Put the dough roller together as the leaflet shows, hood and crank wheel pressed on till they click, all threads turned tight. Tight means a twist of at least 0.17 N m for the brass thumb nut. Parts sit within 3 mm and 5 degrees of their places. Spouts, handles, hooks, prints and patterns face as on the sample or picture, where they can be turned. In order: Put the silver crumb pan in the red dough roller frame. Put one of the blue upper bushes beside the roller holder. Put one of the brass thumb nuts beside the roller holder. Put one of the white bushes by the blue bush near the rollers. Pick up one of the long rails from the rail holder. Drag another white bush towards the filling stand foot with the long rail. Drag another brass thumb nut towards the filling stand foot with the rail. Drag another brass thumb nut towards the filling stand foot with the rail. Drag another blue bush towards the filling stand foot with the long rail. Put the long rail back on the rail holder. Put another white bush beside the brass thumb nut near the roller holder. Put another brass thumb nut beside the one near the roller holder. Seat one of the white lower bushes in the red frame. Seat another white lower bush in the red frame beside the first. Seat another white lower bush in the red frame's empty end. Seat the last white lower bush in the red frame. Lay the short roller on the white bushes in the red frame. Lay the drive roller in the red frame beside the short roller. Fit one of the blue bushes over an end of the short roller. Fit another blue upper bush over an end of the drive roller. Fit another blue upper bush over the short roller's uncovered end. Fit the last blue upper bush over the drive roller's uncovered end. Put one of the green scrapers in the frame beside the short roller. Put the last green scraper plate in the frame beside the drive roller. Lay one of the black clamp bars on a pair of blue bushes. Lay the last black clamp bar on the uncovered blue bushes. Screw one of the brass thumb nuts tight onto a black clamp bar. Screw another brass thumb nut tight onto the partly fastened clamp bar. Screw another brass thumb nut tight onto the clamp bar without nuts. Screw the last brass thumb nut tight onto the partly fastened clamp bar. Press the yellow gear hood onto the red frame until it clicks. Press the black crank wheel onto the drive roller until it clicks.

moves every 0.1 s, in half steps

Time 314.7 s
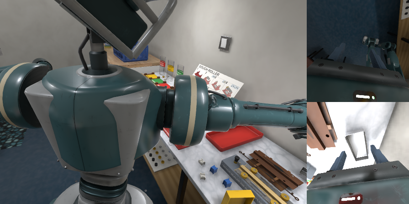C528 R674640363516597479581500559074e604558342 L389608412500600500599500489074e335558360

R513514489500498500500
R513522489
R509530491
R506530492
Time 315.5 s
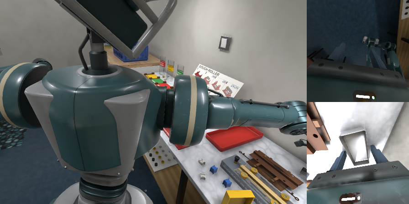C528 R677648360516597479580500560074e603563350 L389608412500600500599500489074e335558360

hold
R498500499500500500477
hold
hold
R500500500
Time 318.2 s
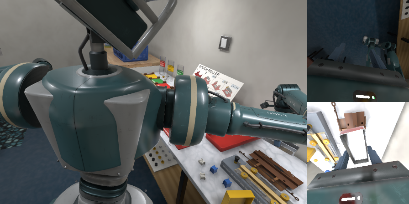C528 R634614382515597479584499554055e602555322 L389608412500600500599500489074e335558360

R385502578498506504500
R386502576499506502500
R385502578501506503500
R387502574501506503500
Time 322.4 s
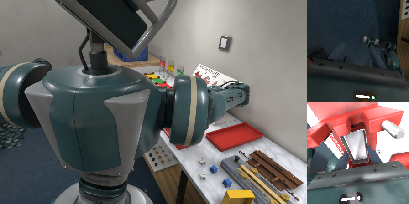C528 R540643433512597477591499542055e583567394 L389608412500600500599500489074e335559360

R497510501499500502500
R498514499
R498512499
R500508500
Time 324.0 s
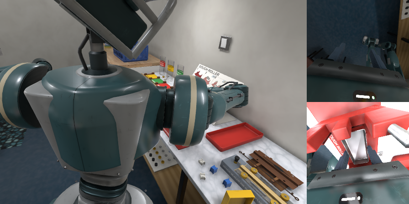C528 R540645433511596476591500542055e582568394 L389608412500600500599500489074e335559360

hold
R499506502
R498506499
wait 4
R499506497
R498506495
R501506494
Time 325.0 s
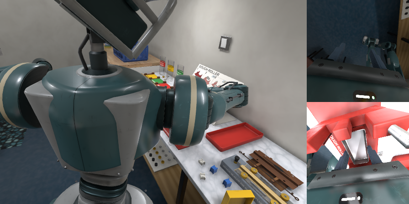C528 R540645433512597477591499542055e582568394 L389608412500600500599500489074e335559360

R504506497
R504506500
R504506505
R500506504
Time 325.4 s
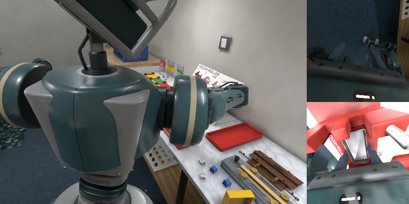C528 R540645433511596476591500542055e582568394 L389608412500600500599500489074e335559360

R496506503
R496504500e498494504
R495504497
R497504496
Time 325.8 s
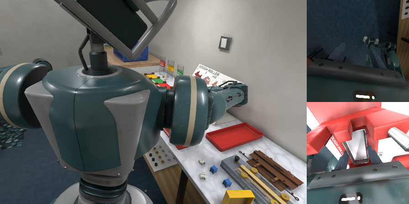C528 R539645434511597476591500542055e582567395 L389608412500600499599500489074e335559360

R502504496
hold
R504504497
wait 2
R503500499
R503494499
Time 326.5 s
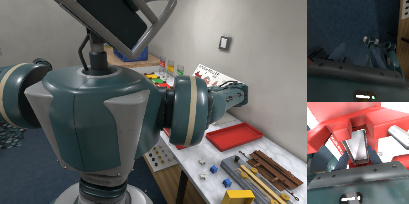C528 R540645433511597476591500542055e582567395 L389608412500600500599500489074e335559360

R501488498
R500486500
R500490500
hold
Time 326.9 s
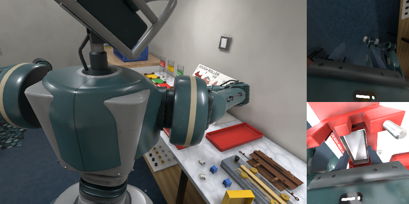C528 R540643433511597476591500542055e582566394 L389608412500600500599500489074e335559360

hold
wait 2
R499506502
R499510502
R500514500
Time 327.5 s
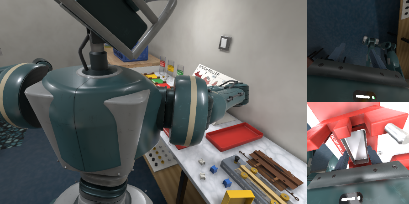C528 R540644433511596476591500542055e582566395 L389608412500600500599500489074e335559360

R500512500
R498508499
hold
hold
R501504498500500500511
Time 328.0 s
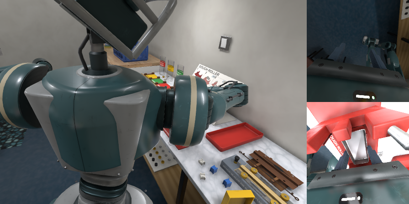C528 R540645433511597476591500542055e582567395 L389608412500600500599500489074e335559360

hold
hold
hold
R498492499
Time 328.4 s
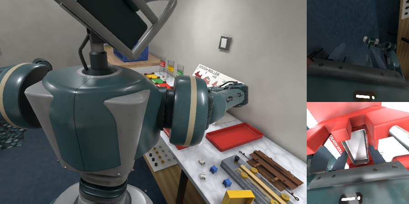C528 R540646433511597476591500542066e582567395 L389608412500600499599500489074e335559360

R498482499
R500460500
R502436501
R500418500
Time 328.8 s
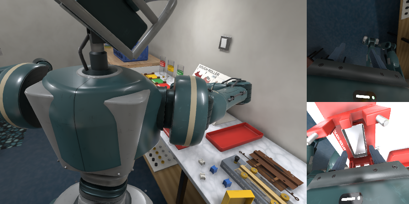C528 R540636433511597477591500542066e583564394 L389608412500600500599500489074e335559360

R500414500
R500420500500500500500
R500432500
R502448496
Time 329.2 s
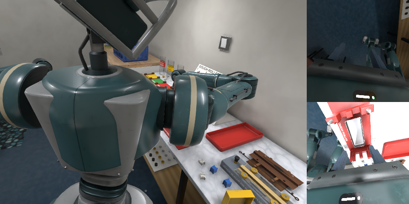C528 R540620433511597477591500542066e585557392 L389608412500600500599500489074e335559360

R506464489500500500500
R515478476504500502500
R525486457507500504500
R529492448509500505500
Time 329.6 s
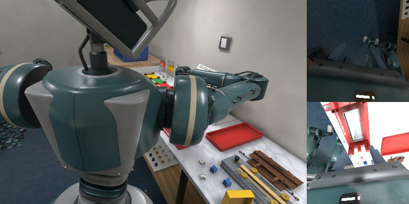C528 R543615427509598480591500542066e590555386 L389608412500600499599500489074e335559360

R526496455507500504500
R525496457507500504500
R530494446509500505500
R543488425512500506500
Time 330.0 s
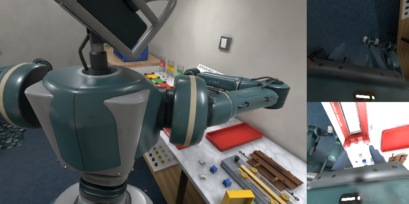C528 R549614416506599487591500542066e598555372 L389608412500600499599500489074e335559360

R552482408514500507500
R554478404514500507500
R549476415514500507500
R538480436511500506500
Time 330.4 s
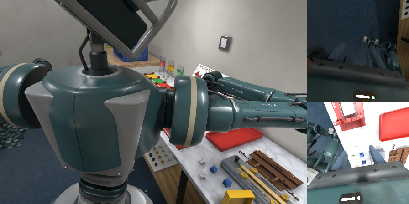C528 R560609397501600498591500542066e604555341 L389608412500600499599500489074e335559360

R525488457505500503500
R513494475502500501500
hold
R501500498500500500500
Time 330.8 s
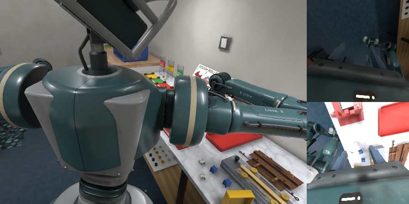C528 R562608393500600500591500542066e603555329 L389608412500600499599500489074e335559360

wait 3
B500501499
B500503497
B501505495
B501506494
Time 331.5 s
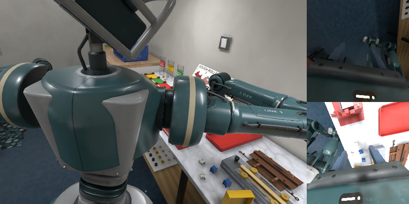C528 R562608392500600500591500541066e602555329 L388608413500600500599500488074e335559361

B501507492
B501509491
B501510489
B501512487
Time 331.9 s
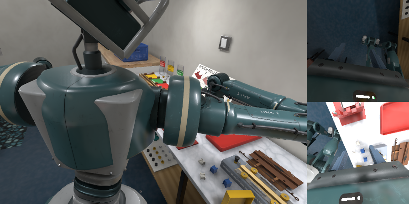C528 R560608390500600500592500539066e599555326 L387608416500600500599500485074e332559365

B501513486
B501515485
B502516483
B502517481
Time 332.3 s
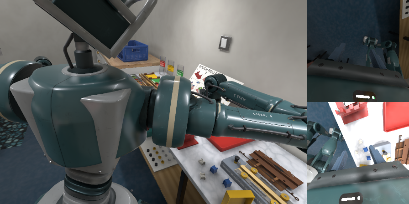C528 R556608387500600500594500535066e592555321 L385608420500600500598500481074e327559373

B502519480
B502520479
B503521477
B503523476
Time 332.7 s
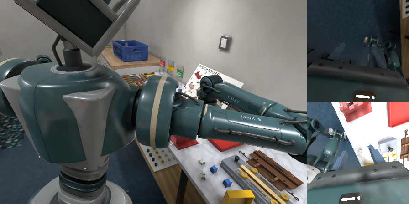C528 R551608384500600500596500529066e583555316 L382608427500600500597500475074e322559383

R502500501 B503524475
B503525473
B503526472
B503528471
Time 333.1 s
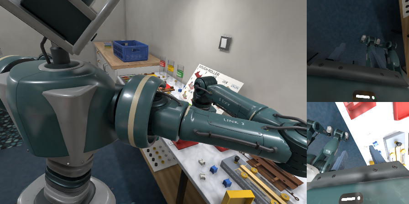C528 R545608380500600500598500521066e571555309 L379608437500600500595500467074e316559397

B504529470
B504530468
B504531467
B504532466
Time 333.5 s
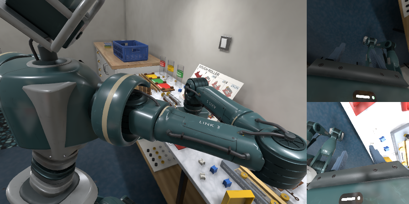C528 R536608376500600500599500512066e556555303 L377608448500600500591500459074e310559414

B504533465
B504533464
B504534463
B505535462
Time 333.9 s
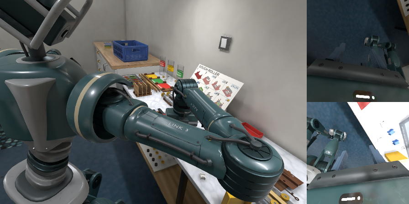C528 R526608372500600500600500501066e538555298 L375608460500600500586500449074e305559434

B505537462
B505537461
B505538460
B505538458
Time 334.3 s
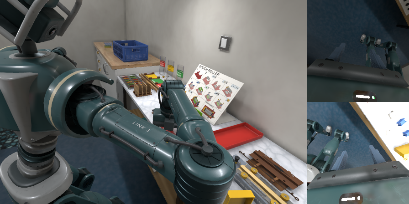C528 R515608369500600500599500490066e518555294 L375608474500600500580500440074e303559457

B505539458
B505540458
B506540458
B506541457
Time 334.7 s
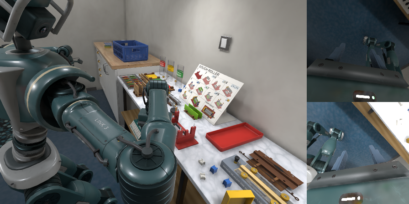C528 R502608368500600500597500478066e496555293 L377608489500600500572500430074e303559481

B506541456
B505541456
B505541456
B506542455
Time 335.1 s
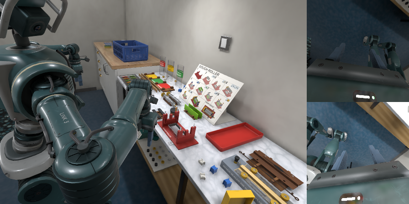C528 R489608367500600500594500465066e473555294 L380608504500600500562500422074e306559505

B506542455
B506543455
B506543455
B506543454
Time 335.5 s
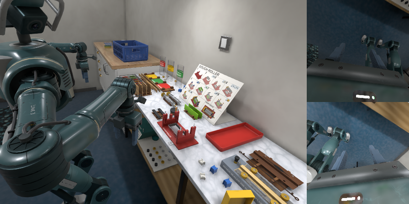C528 R476608369500600500588500453066e450555299 L386608519500600500551500414074e313559530

B506542455
B506542455
B505542455
B505542455
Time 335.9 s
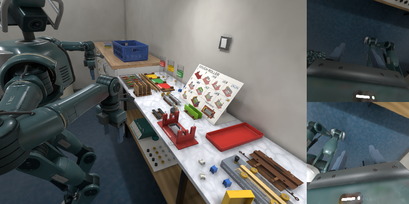C528 R463608373500600500581500442066e428555306 L394608534499600500539500408074e322559554

B506542456
B506542456
B506541456
B505541456
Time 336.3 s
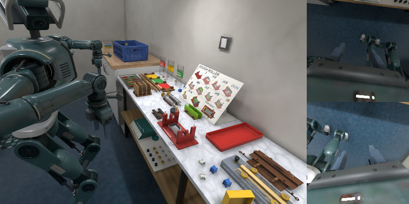C528 R451608378500600500573500432066e408555317 L404608546499600500527500404074e335559576

B505540457
B505540457
B506539458
B506539459
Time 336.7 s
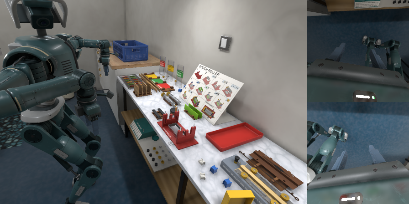C528 R440608384500600500564500423066e389555329 L414608557499600500515500401074e350559596

B505539459
B505538460
B505537461
B505536462
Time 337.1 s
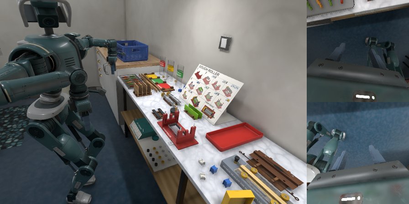C528 R431608392500600500554500416066e374555343 L425608567499600500503500400074e366559612

B504535462
B504534463
B504533464
B504532465
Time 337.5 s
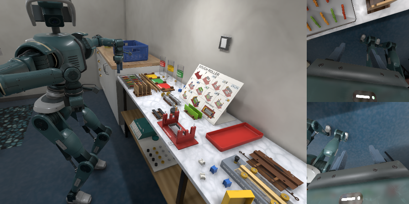C528 R422608399500600500545500411066e361555357 L436608573499600500492500400074e383559625

B504532467
B504531468
B504530469
B504528470
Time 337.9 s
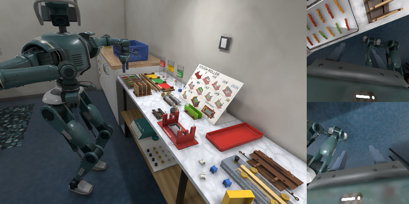C528 R416608407500600500536500407066e351555370 L447608579499600500482500402074e398559636

B503527471
B503526472
B503525473
B503524475
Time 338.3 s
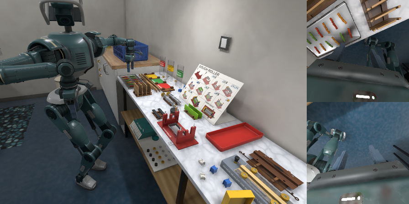C528 R411608413500600500528500404066e343555383 L456608583500600500474500403074e413559643

B503522476
B502521477
B502520479
B502519481
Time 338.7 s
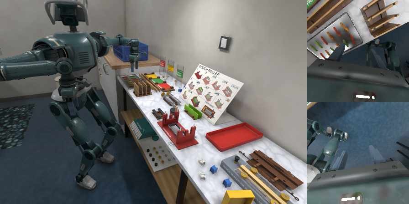C528 R408608419500600500521500402066e337555393 L464608585500600500468500405074e425559648

B502517482
B502515483
B502514485
B501513487
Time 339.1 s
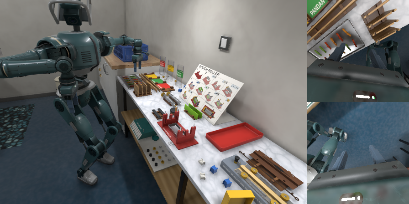C528 R406608424500600500517500401066e334555401 L470608586500600500463500407074e434559651

B501512488
B501510489
B501508491
B501507493
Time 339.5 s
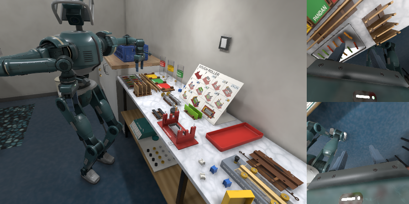C528 R404608427500600500513500401066e332555406 L474608587499600500460500408074e440559653

B501505494
B500504495
hold
hold
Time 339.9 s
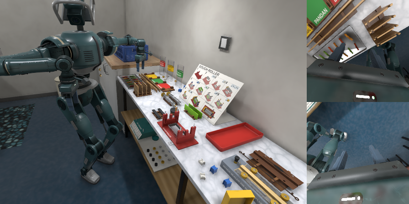C528 R404608428500600500512500401066e331555409 L475608587500600500459500409074e442559654

hold
hold
E506500
E525499
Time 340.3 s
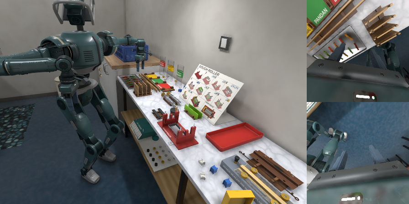C528 R404608428500600500512500401066e331555408 L475608587500600500459500409074e442559654

E553497
E586495
E615493
E639492
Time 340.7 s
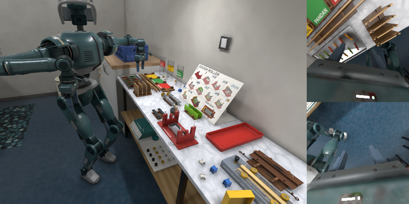C528 R404608428500600500512500401066e331555408 L475608587500600500459500409074e442559654

E656491
E663490
E661490
E649491
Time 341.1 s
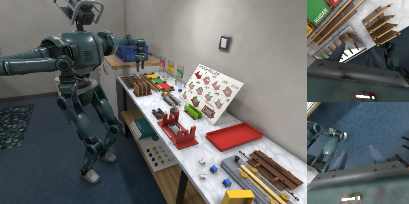C528 R404608428500600500512500401066e331555408 L475608587500600500459500409074e442559654

E629492
E601494
E568496
hold
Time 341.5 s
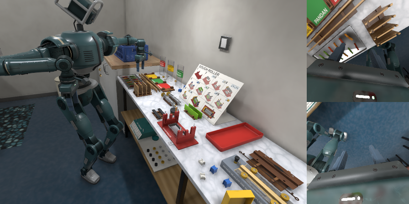C528 R404608428500600500512500401066e331555408 L475608587500600500459500409074e442559654

hold
hold
hold
hold
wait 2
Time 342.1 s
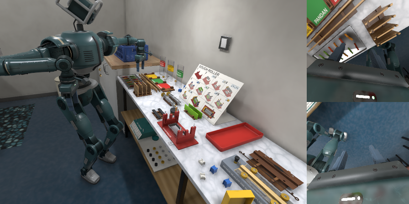C528 R404608428500600500512500401066e331555408 L475608587500600500459500409074e442559654

L512502499500494498500
L528504497500488496500
L555508492499476494500
L582512488497466492500
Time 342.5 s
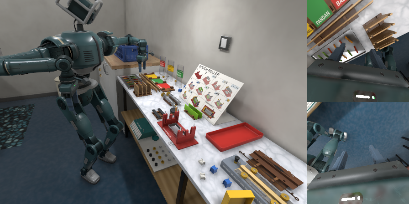C528 R403608428500600500512500401066e331555408 L481609587502600500467501405074e445557653

L608516485497454488500
L624518483497446486463
L633516482496442483500
L637514480494440483500e568468447
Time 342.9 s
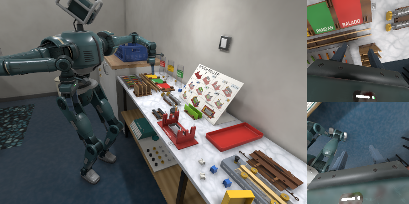C528 R404608428500600500512500401066e331555408 L506613583511599501504500400060e458551645

L639512480492440483500
L639508482492440483500
L639506482490440483500
L637504480490442481500
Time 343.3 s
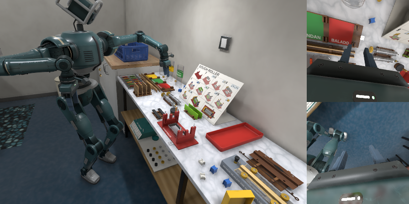C528 R404608428500600500512500401066e331555408 L535615580522598502545492411037e472547632

L624514483490448483500e554496423
L606528485490454485500
L573542491493468487500
L541552496497482494500
